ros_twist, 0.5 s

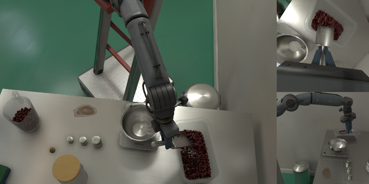R 348 805 154, 3 22 -97, 22 95 22, 17. Camera 659 1049 1205, -30 -40 -86, -79 62 -1

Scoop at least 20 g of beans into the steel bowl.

twist: {linear: {x: -0.001, y: -0.028, z: -0.022}, angular: {x: -0.01, y: 0.55, z: -0.41}}
gripper: {position: 0.000}
